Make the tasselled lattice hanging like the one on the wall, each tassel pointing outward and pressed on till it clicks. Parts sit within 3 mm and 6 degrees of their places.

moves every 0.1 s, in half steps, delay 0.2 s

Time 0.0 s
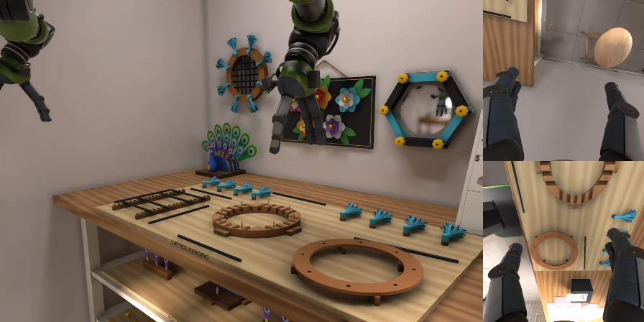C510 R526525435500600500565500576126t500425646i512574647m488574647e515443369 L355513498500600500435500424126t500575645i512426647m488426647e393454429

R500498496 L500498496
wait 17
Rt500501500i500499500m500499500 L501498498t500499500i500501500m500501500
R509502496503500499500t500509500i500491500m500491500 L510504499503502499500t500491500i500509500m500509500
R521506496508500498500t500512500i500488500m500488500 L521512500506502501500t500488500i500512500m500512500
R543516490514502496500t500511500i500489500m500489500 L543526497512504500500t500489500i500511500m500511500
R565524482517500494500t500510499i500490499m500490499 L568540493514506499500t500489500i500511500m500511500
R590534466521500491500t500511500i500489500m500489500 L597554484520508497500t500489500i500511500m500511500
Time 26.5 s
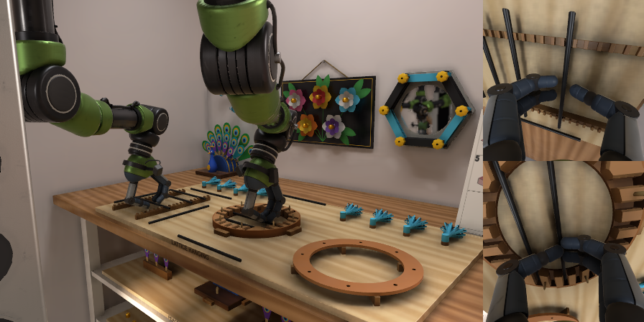C510 R512575465507600506571490570000t500491629i512505631m488505631e500489394 L438575504519596519432527432015t500517629i512484630m488484630e409500426

R501494498t500496500i500504500m500504500 Lt500495500i500505500m500505500
R499494497t500492500i500509500m500510500 Lt500495500i500505500m500505500
R499488497i500510500m500510500 Lt500499499i500501499m500501499
R499482497 Lt500497497i500502498m500502498
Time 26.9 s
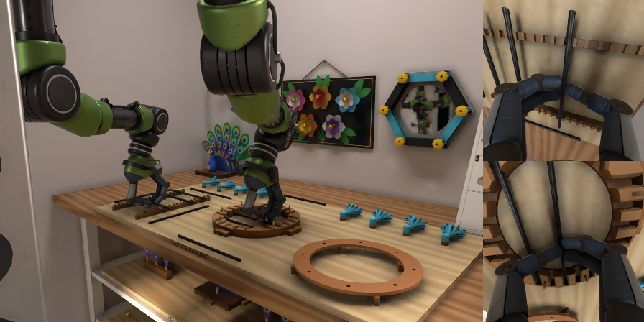C510 R512574465507600506571490570001t500489629i512507631m488507631e500489394 L438575504519596519432527432004t500511630i512490631m488490631e409500427

R499466497505500496500i500504500 Lt500495495i500504497m500504497
R497450494508502491500 Lt500494496
R495436481512510486500
R489430462512522486500 L501496498
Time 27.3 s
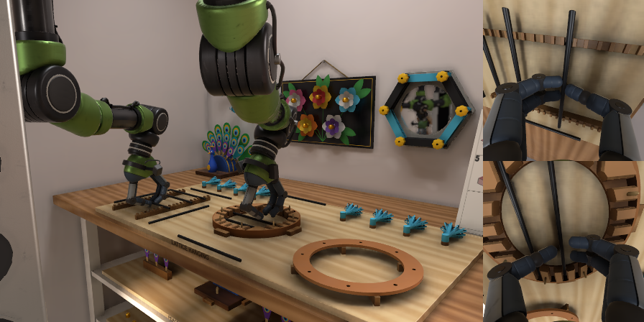C510 R512572464507599507571490570016t500483629i512516631m488516631e499490393 L438575504519596519432527432002t500510629i512490630m488490630e409500427

R486438432508540491500 L499494497
R482452407504558498500 L501492498
R479472380498574508500 L501486498
R475486362494588519500 L501482498
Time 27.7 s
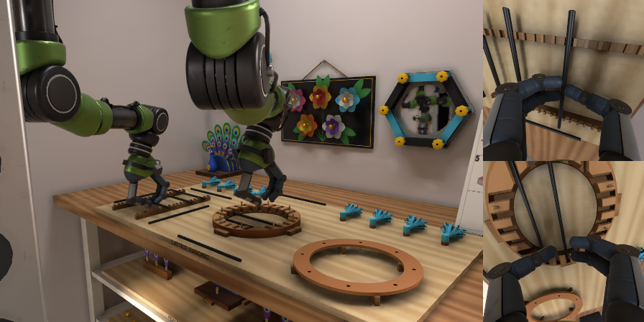C510 R511562460515598512576481562017t500482629i512517631m488517631e496495381 L438575504519596519432527432002t500509628i512490630m488490630e409500427

R474494359492590526500 L500478500
R476496364494586527500 L499478497
R479498387498572520500
R481498411500556512500
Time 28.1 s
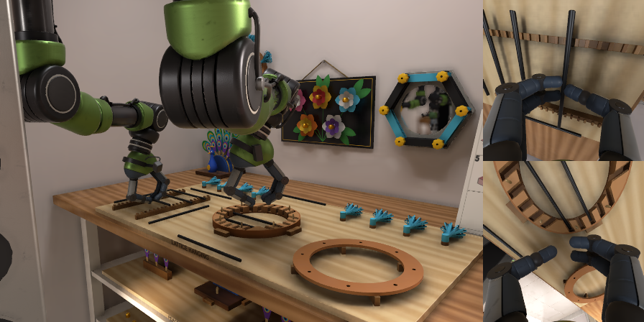C510 R508558440512599503597488523017t500482629i512517631m488517631e491499360 L438572505519596519432527432002t500509628i512490630m488490630e409500426

R486500444500536504500 L498496499
R493502468499520502500
R496506486
R499510493
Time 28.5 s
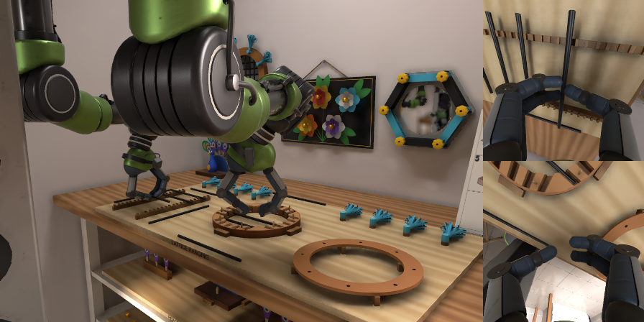C510 R505558424503600500599497488017t500482629i512517631m488517631e485499343 L438570504519596519432527432002t500509628i512490630m488490630e409500426

hold
hold
hold
R498500499
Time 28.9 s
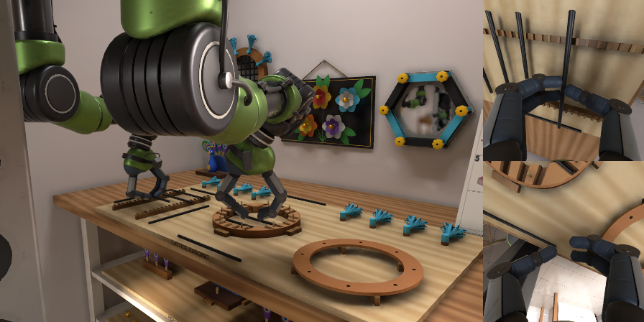C510 R504559422503600499599497485017t500482629i512517631m488517631e484499342 L438570505519596519432527432002t500509628i512490630m488490630e409500426

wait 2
L501492498t500496498i500505497m500505497
L504484498
L516474493
L533472487501500498500
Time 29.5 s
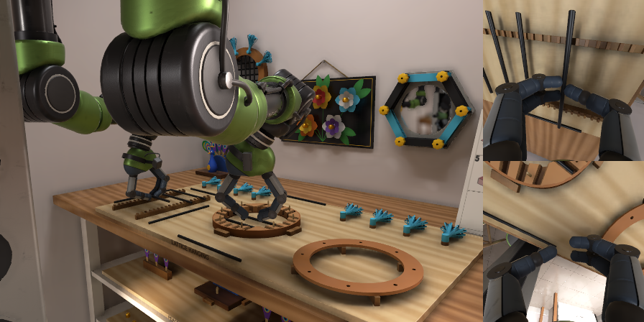C510 R504560422503600499599497485017t500482629i512517631m488517631e484499342 L438570505519596519432527432002t500509628i512491630m488490630e409500426

L562476476504500498500
L589486465505500496500
L618494454506502494500
L638498447504502493500
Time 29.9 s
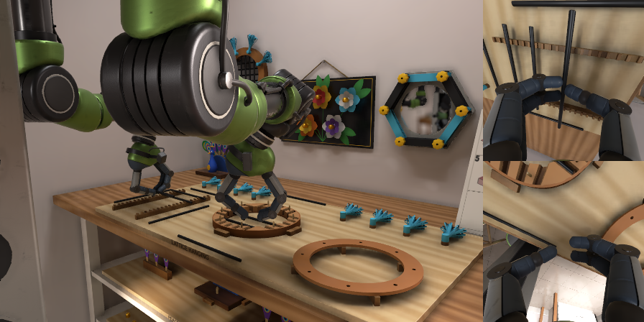C510 R504560422503600499599497485017t500482629i512517631m488517631e484499342 L442566503519596520432527432002t500510629i512491630m488491630e408500426

L653498442504502493500
L660498441
L663498440498500499500
L664498439495500502500
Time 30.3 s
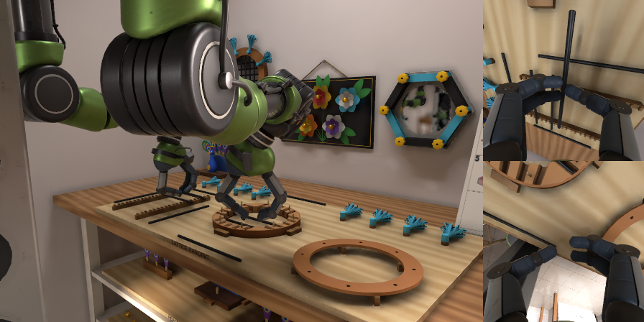C510 R504560422503600499599497485017t500482629i512517631m488517631e484499342 L463566496521595522432531433002t500510629i512491630m488491630e409500428

L664498439494500503500
L660498441494502503500
L646498445
L628498453
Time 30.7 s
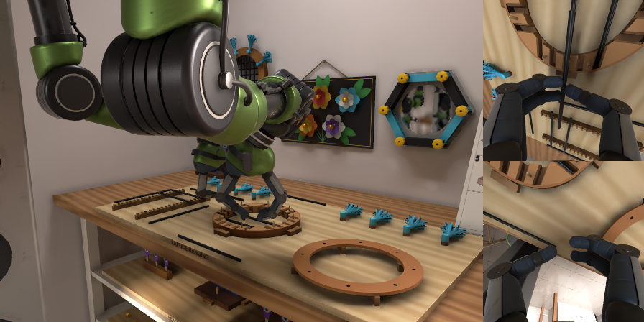C510 R504560422503600499599497485017t500482629i512517631m488517631e484499342 L489566486520595521432530433002t500510629i512491630m488491630e419499437

L598500461497500501500
L569504472
L539508483498500499500
L518510492
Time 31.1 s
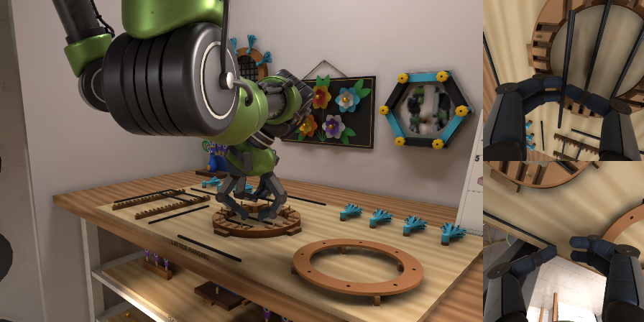C510 R504560422503600499599497485017t500482629i512517631m488517631e484499342 L511566479519596520431527433002t500510629i512491630m488491630e435496442

L506508497
hold
hold
hold
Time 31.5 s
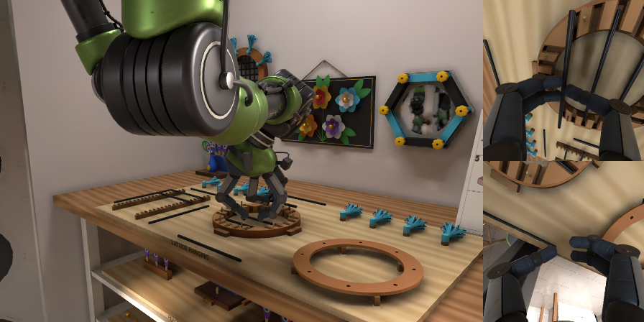C510 R504560422503600499599497485017t500482629i512517631m488517631e484499342 L516568477519596519431527433002t500510629i512491630m488491630e440494443

L500508500
L500516500498498499500
L500524500
L500528500
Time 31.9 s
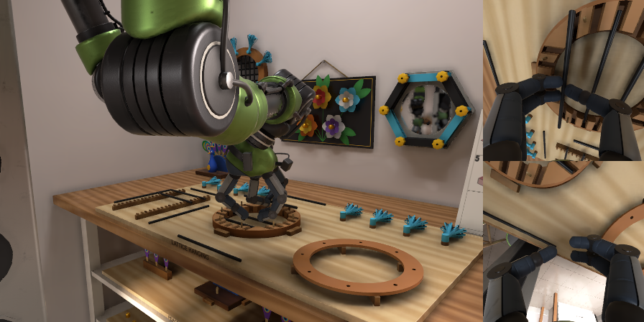C510 R504560422503600499599497485017t500482629i512517631m488517631e484499342 L516569477519596519431527433002t500510629i512491630m488491630e440494443

L498528499
L498526499
L498522499
L500516500
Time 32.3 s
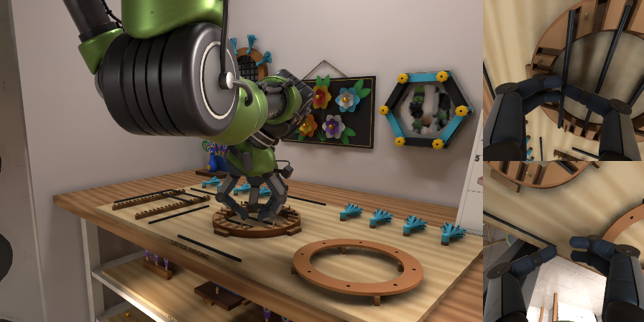C510 R504560422503600499599497485017t500482629i512517631m488517631e484499342 L516573477519596518432527432002t500510629i512491630m488491630e441494444

hold
hold
L498502499
hold
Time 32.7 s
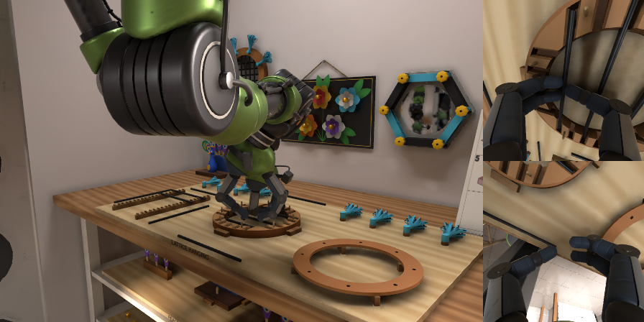C510 R504560422503600499599497485017t500482629i512517631m488517631e484499342 L516576477520596519432527432002t500510629i512491630m488491630e442493444

hold
L498500499t500498499i500502499m500502499
Lt500499500i500501500m500501500
L498498499t500501500i500498500m500498500
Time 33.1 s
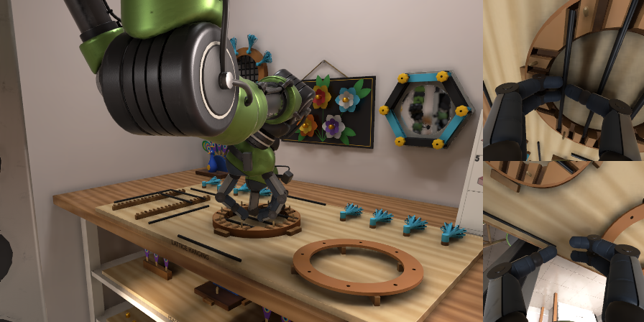C510 R504560422503600499599497485017t500482629i512517631m488517631e484499342 L516576477520596519432527432002t500510629i512491630m488491630e442493444

Lt500503500i500497500m500497500
Lt500504499i500496500m500496500
L498494499t500506500i500494500m500494500
L498488499
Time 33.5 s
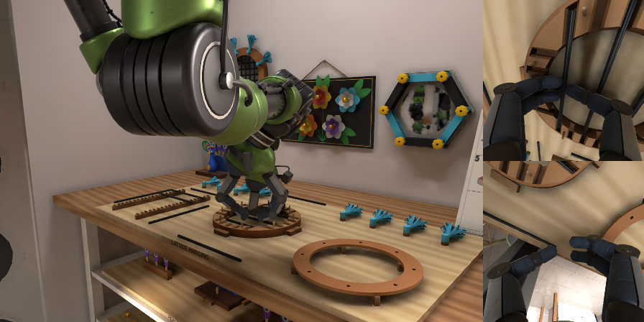C510 R504560422503600499599497485017t500482629i512517631m488517631e484499342 L516576477520596519432527432006t500512629i512489630m488489630e442493444

L498478499i500497501
L498464499m500499501
L496452502
L490452513
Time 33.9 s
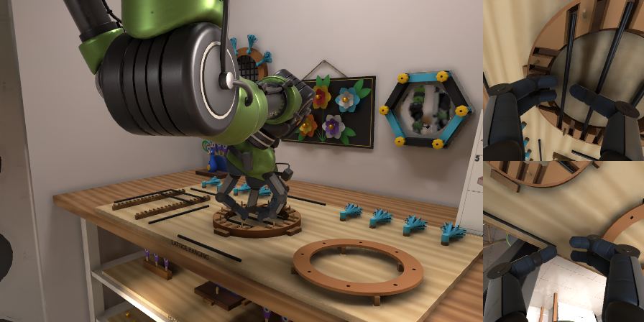C510 R504560422503600499599497485017t500482629i512517631m488517631e484499342 L516574477520596518432527432017t500517629i512484630m488484630e441493444

L480462528497500501500
L463476553496498502500
L446486580495498504500
L428494606
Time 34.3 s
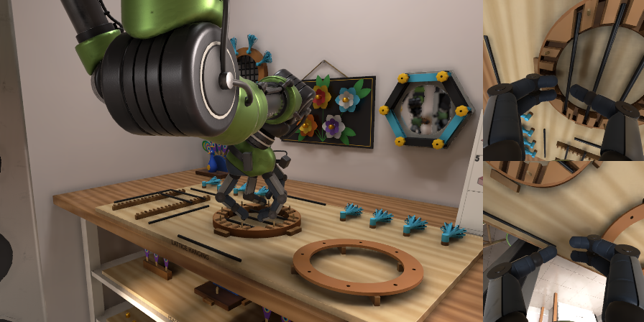C510 R504560422503600499599497485017t500482629i512517631m488517631e484499342 L515567479519596518432526432017t500518629i512484631m488484631e439494444

L415498626498500503500
L406500637
L400498643500500504500
L400498643499498506500
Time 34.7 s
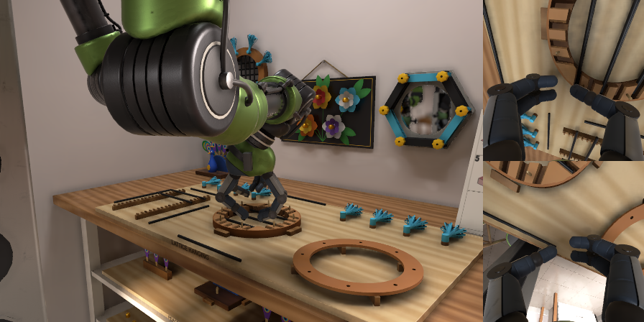C510 R504560422503600499599497485017t500482629i512517631m488517631e484499342 L503566496518597516432524431017t500518629i512484631m488484631e437494448

L404498641496498507500
L415498626491498511500
L429498609488500514500
L447504581490500513500
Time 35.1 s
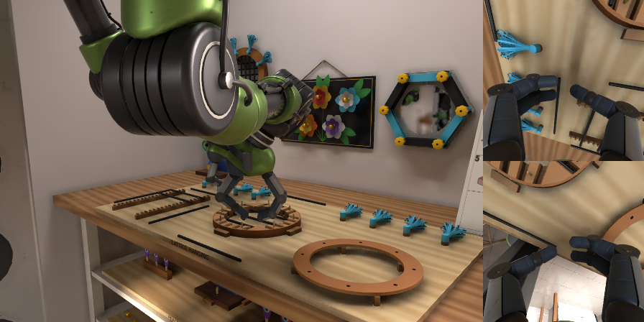C510 R504560422503600499599497485017t500482629i512517631m488517631e484499342 L488566519515598514432520430017t500518629i512484631m488484631e436492458

L462510554
L477514528
L489514512
L496510502
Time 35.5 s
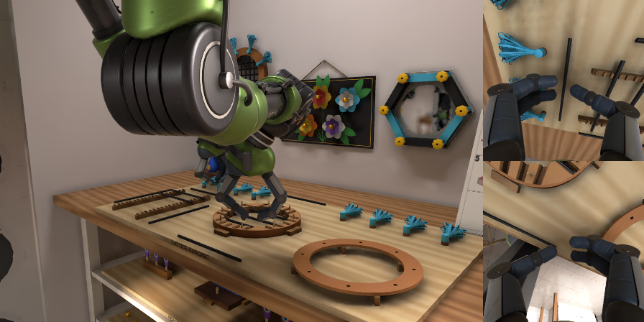C510 R504560422503600499599497485017t500482629i512517631m488517631e484499342 L479567532509599508431512429017t500518629i512484631m488484631e439485471

hold
L499500497500500500500
hold
L499498497
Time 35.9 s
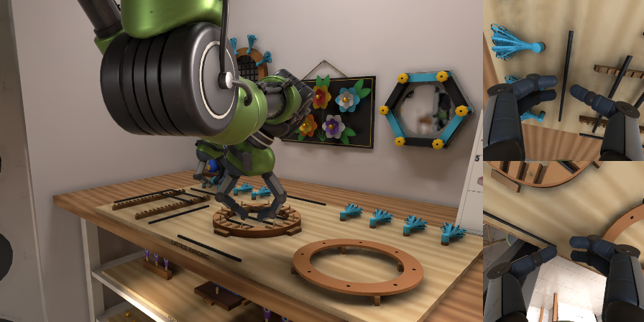C510 R504560422503600499599497485017t500482629i512517631m488517631e484499341 L478569533509599508431512429017t500518629i512484631m488484631e440484473

hold
L501504498
L503514499499502502500
L505524498
L505530498498502503500
L504530498
L501526498498500503500
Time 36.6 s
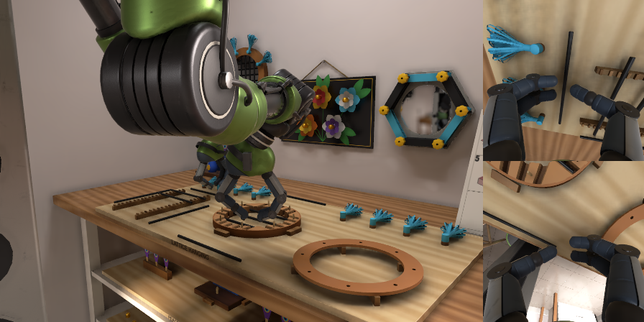C510 R504560422503600499599497485017t500482629i512517631m488517631e484499342 L479571533508599508430511429017t500518629i512484631m488484631e441483475

L499520497
L499514497
hold
hold
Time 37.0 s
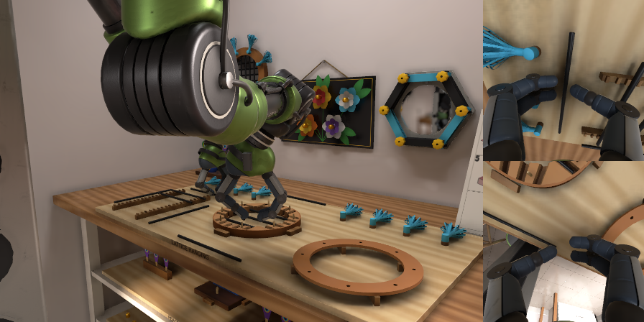C510 R504560422503600499599497485017t500482629i512517631m488517631e484499342 L479576533507600507430509429017t500518629i512484631m488484631e444479479

hold
hold
L498502499t500497502i500504500m500504500
Lt500497501i500505500m500505500
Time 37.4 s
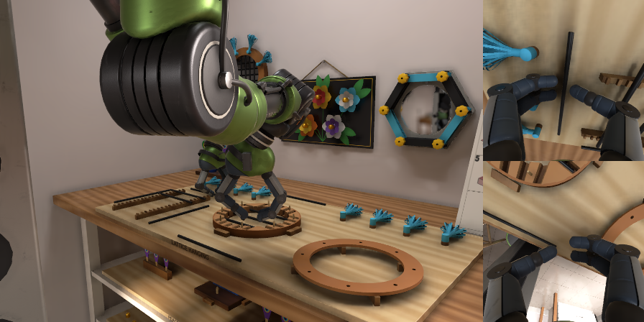C510 R504560422503600499599497485017t500482629i512517631m488517631e484499342 L479576533506600506430509429016t500517628i512484631m488484631e445477480

Lt500496501i500505500m500505500
Lt500496501i500505500m500505500
Lt500496501i500505500m500505500
Lt500496501i500505500m500505500
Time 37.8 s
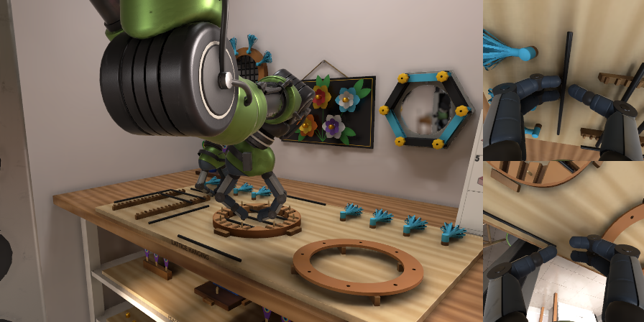C510 R504560422503600499599497485017t500482629i512517631m488517631e484499342 L479576533506600506430509429009t500514629i512488631m488488631e445478480

L500500500t500496501i500505500m500505500
Lt500496501i500504500m500504500
Lt500499500i500501499m500501499
L498500499t500497498i500502498m500503498
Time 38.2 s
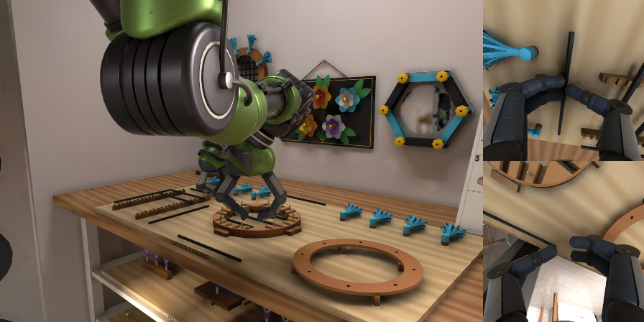C510 R504560422503600499599497485017t500482629i512517631m488517631e484499342 L479576533506600506430509429000t500511630i512494631m488494631e445478480

hold
L498498499t500496498i500504498m500504498
hold
L499496497
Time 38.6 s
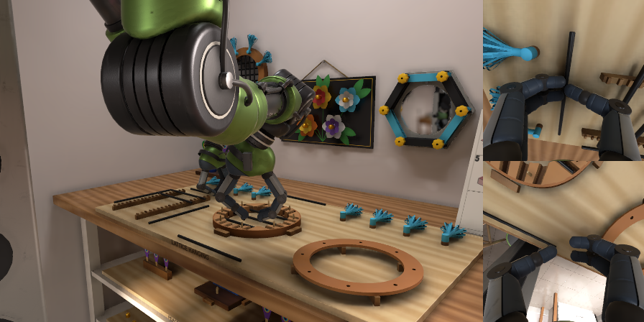C510 R504560422503600499599497485017t500482629i512517631m488517631e484499342 L479576534506600507430509429000t500510629i512494630m488494631e445478480

hold
L499496497
hold
L498496499t500496498i500505498m500505498
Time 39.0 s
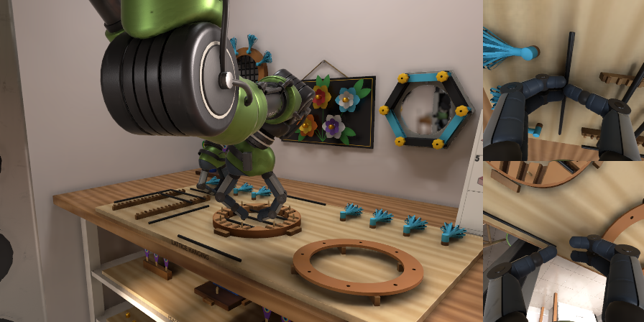C510 R504560422503600499599497485017t500482629i512517631m488517631e484499342 L479576533506600507430509429000t500509629i512494631m488494631e445478480

L498496499
L498494499t500494497i500505497m500505497
L499490497
L499486497501500498500t500493495i500506496m500506496
